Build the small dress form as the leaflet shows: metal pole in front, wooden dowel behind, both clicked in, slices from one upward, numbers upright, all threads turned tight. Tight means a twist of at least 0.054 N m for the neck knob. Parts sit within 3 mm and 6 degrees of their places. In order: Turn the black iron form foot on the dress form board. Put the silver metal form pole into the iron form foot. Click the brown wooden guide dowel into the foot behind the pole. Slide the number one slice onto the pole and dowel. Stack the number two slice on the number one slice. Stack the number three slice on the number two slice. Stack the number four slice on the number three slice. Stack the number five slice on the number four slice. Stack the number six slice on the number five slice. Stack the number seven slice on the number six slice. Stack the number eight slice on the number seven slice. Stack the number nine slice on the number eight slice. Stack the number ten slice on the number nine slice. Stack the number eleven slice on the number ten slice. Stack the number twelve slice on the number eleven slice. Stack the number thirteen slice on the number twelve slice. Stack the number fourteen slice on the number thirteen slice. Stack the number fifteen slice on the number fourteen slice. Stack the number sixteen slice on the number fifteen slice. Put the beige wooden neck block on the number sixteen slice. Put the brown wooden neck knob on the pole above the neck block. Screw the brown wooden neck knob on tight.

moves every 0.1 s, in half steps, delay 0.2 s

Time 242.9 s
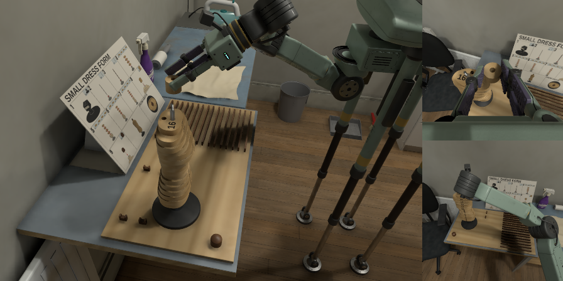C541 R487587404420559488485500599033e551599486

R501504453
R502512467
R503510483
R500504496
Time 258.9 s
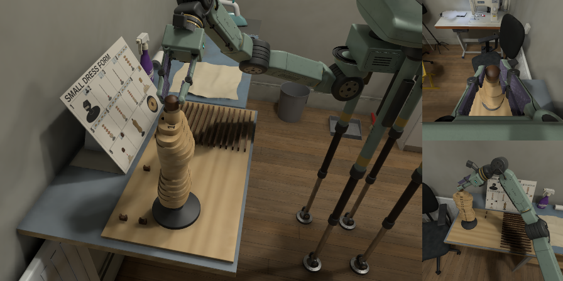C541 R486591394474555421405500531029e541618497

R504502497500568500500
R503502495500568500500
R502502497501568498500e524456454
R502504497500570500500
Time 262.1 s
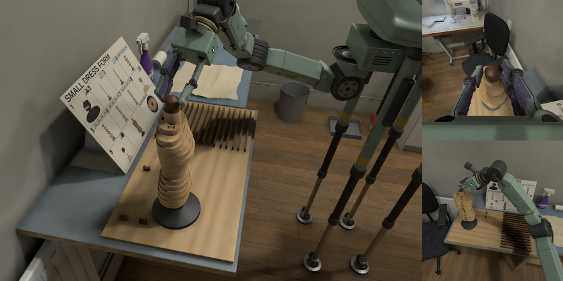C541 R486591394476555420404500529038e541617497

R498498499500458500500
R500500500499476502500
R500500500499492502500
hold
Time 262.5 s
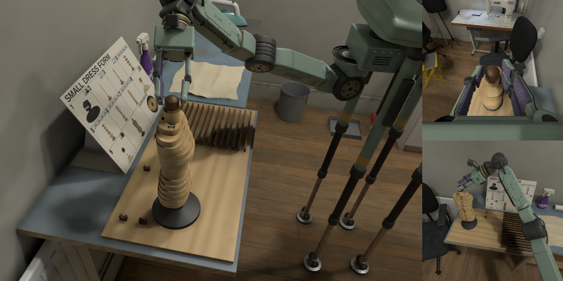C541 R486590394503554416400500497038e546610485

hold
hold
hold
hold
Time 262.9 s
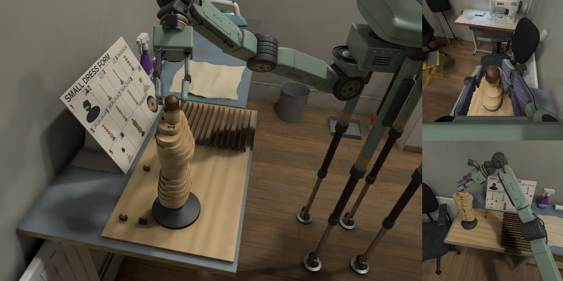C541 R485591394502554416400500497038e546609485

R498500499
hold
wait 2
R500500500500500500489
hold
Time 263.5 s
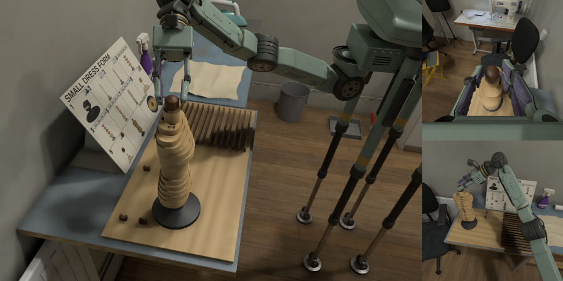C541 R485591394502555416400500497038e547609485

hold
hold
R497500501500504500496
R500500500501518498500
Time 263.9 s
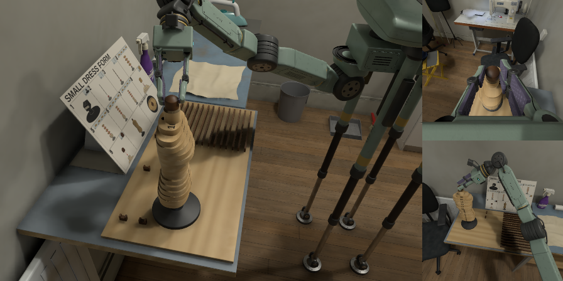C541 R485591394502555416400500497029e547609485

R502500501501534498500
R502502501500550500500e474542563
R504502500500562500500
R503502499500568500500
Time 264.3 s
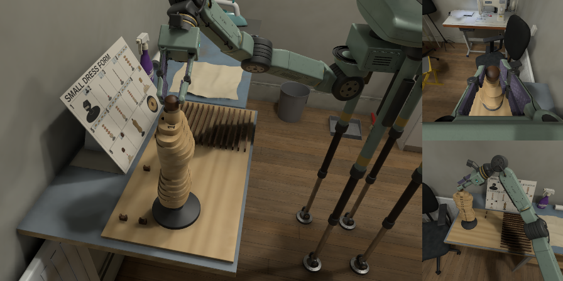C541 R486591394482555419402500521029e542616495

R504502497500568500500e505478519
R504502497501568498500
R502504497501568498500
R500504496501570498500
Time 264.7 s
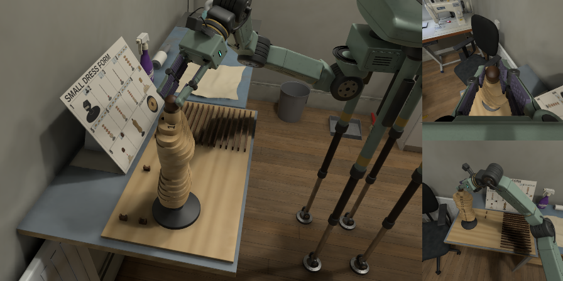C541 R487591394444555438426500567029e543612500

R500504496500570500500e528468422
R500504496500570500500e532482401
R498506495501570498500
R497506496501570498500
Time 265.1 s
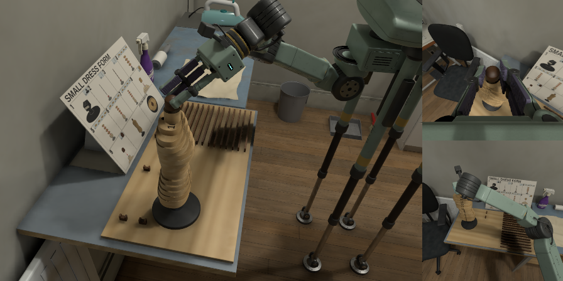C541 R487591393420555474469500595029e549604485

R497506496502566501500
R497506496502552501500
R497504498500536500500
R497504501500518500500
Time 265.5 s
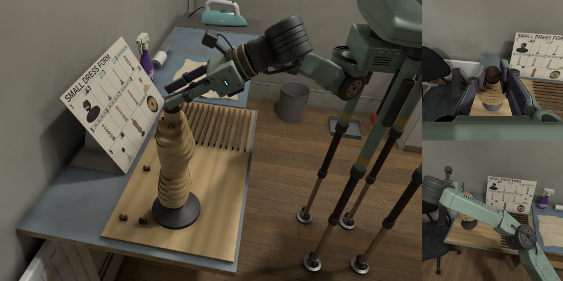C541 R487591392417555514516500599029e565600459

hold
R496504503499500497500
hold
hold
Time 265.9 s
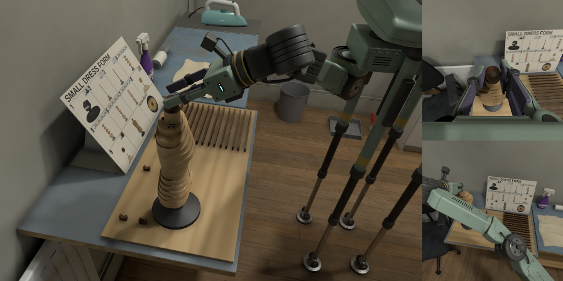C541 R487591392419555520524500597029e570600452

R497504501501500498510
hold
hold
hold
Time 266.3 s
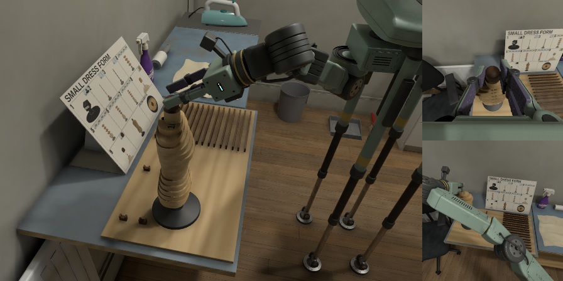C541 R487591392419555521525500597036e571600451

R500500500500496500500
R500500500500482500500
R499500502500468500500
R499502506498452499500
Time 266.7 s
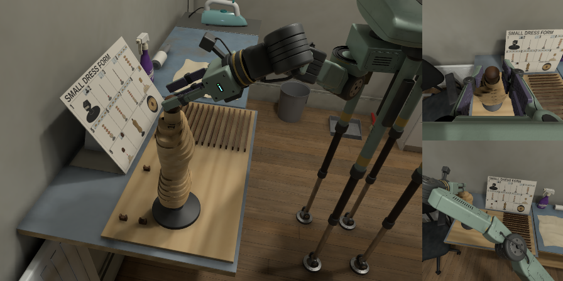C541 R487591392418555516519500598039e566600456

R500502504499436497500
R499500506501426498500
R499498506499424497500
R500500504499420497500
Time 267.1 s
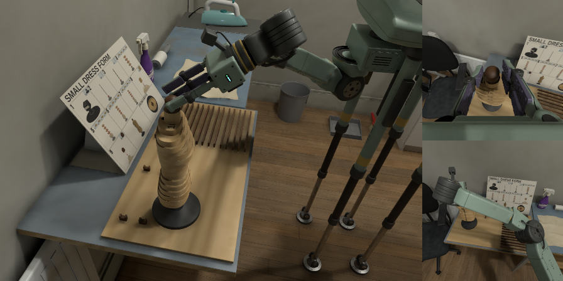C541 R487591393419555480475499597039e550603482

R497498505498420499500
R497498505498420499500
R495498504498418499500
R495498502498420499500
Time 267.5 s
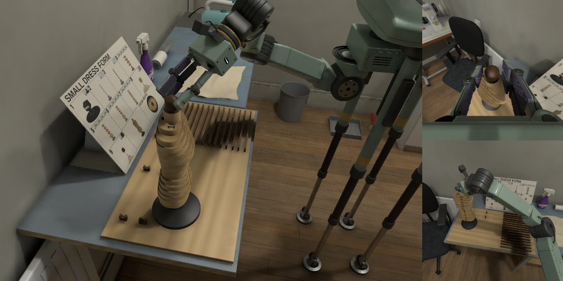C541 R487591394445556438426500567039e543613499

R495498502497424501500
R496498500497432501500
R496500500498448499500
R498500499500460500488
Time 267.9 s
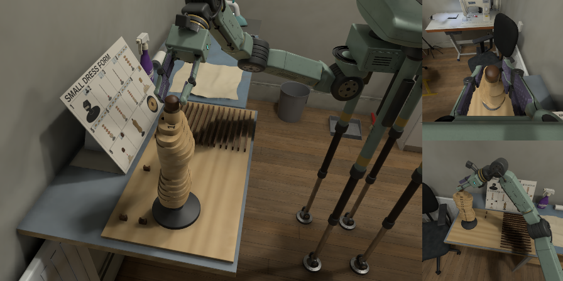C541 R485591395491555417401501512039e542616494

R500500500499474502500
hold
hold
hold
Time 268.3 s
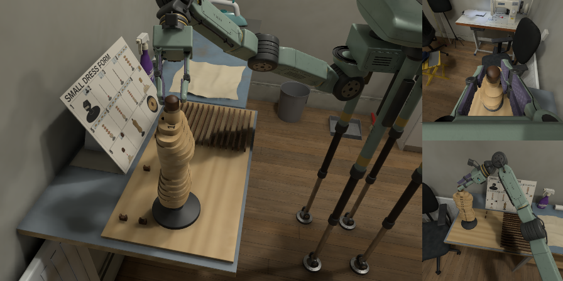C541 R485590395504554416400500496030e547608484

R500500500503512499500
R500502500503526499496
R502502501500542500500e467550564
R503502499500556500500
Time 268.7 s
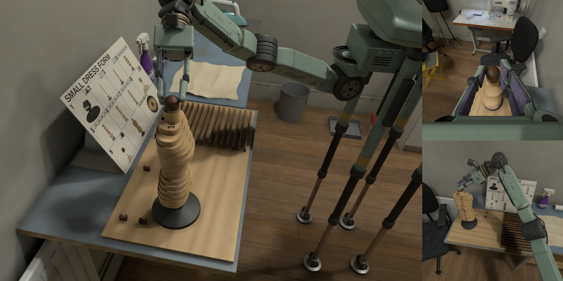C541 R485590395496555417400500506029e544612489

R504502497500564500500
R504502497500568500500e500492532
R504502497500568500500
R502504497501570498500
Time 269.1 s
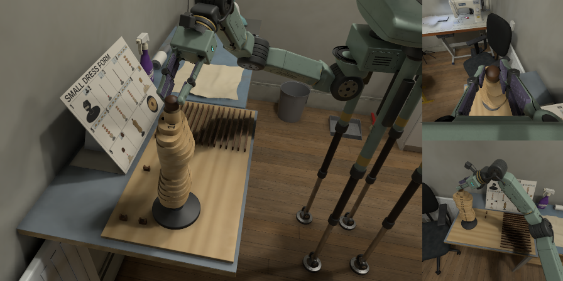C541 R487590394459555427413500550029e541616501

R502504497501570498500
R500504496501570498500e527456439
R498504495501570498500e529474411
R498506495501570498500
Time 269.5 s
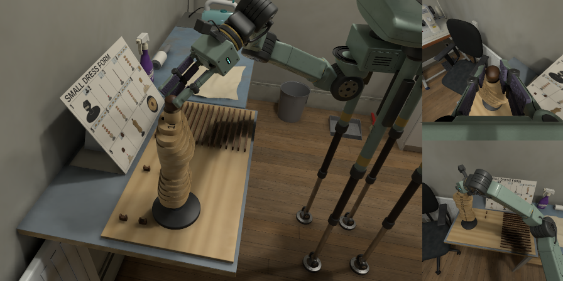C541 R488590393425555463456500590029e546606493

R498506495502570501500
R496506495502572501500
R496506495500562500500
R497506498500546500500
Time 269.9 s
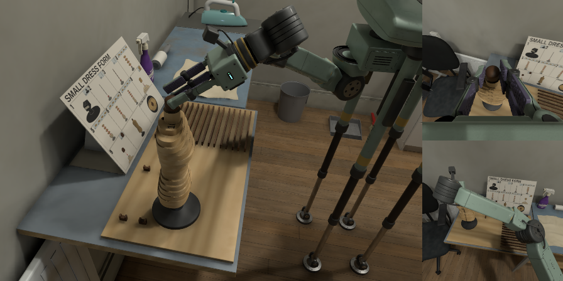C541 R488590392416555501501500600029e558600468

R497506501500528500500
hold
R496504503501502498500
hold
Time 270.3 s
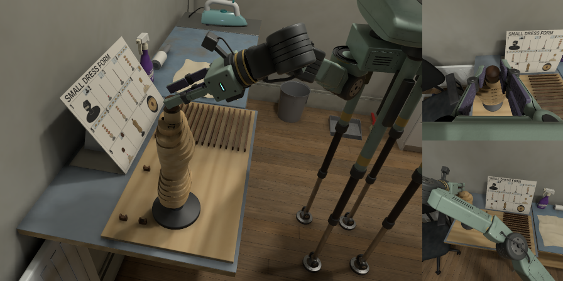C541 R488590392418554520524500597029e569600453

hold
R496504503499500497510
R496504503499500497509
hold
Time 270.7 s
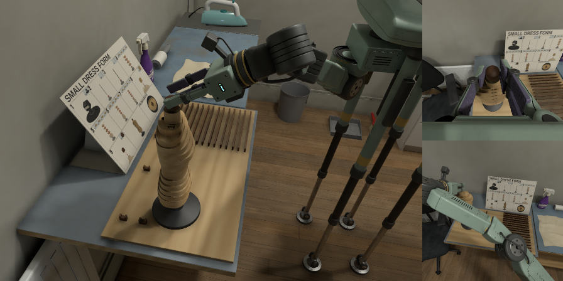C541 R488590392419555520524501597032e570600452

hold
hold
R500502500500490500500
R499502502500474500500
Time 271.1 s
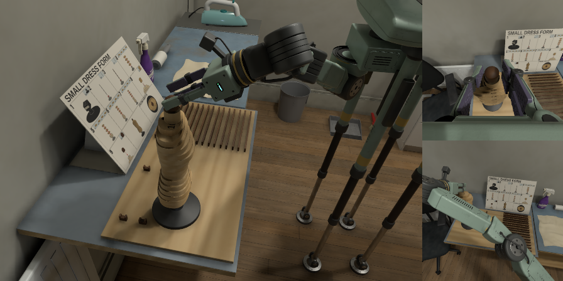C541 R487591392419555520524500597038e570600452

R497500505500458500500
R499500506501440498500
R502500505499426497500
R499500506499420497500
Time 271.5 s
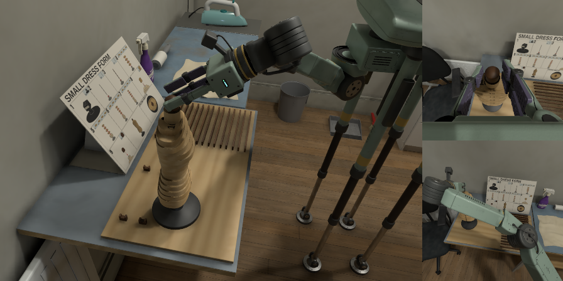C541 R487591392416555495494499600038e555600473

R499498506499420497500
R499498506498422499500
R497498505498418499500
R495498504498420499500e477556529
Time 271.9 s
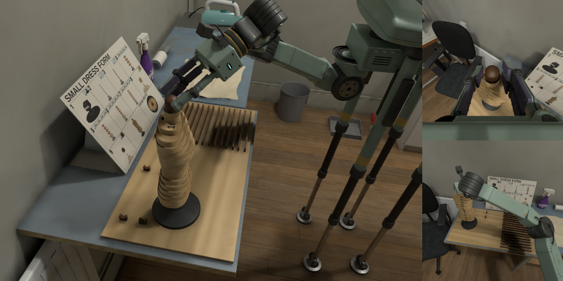C541 R487591394434555450439500580038e544609497

R494498503498420499500
R495498502498422499500
R495498502497428501500
R496500500499442502500
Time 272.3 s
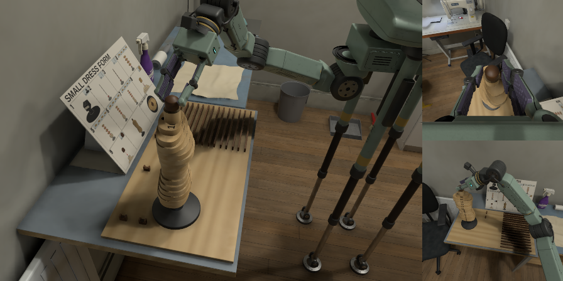C541 R486591395474556421405501532038e541617498

R497500498499456502500
R500500500500472500489
R502500501500488500500
hold
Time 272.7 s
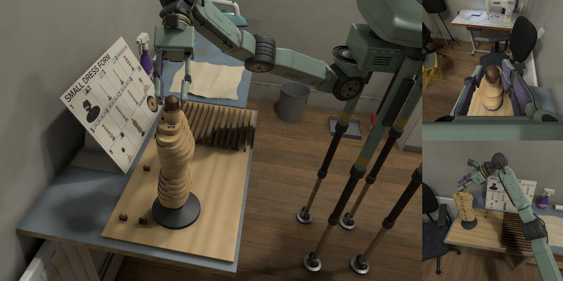C541 R485591395503555416400501497037e547609485

hold
R500500500502502501496
hold
R499500502500508500500
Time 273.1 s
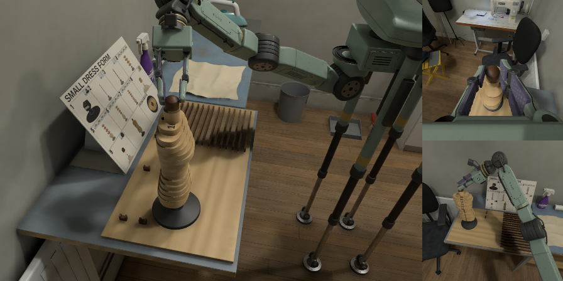C541 R485591395504555416400501496029e547608484

R500500500500522500500
R502500501500540500500
R503500499500554500500e477540563
R504502500500562500500
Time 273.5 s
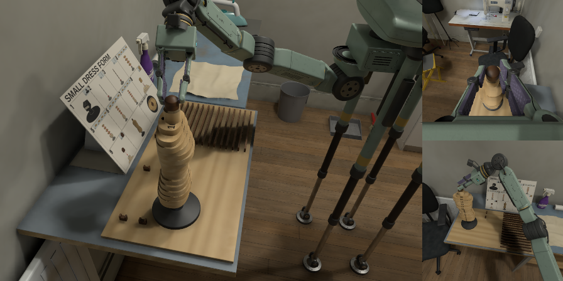C541 R486591395490555417401501513029e543615493

R505502498500566500500
R504502497500570500500
R502502497501570498500e515460490
R502504497501570498500
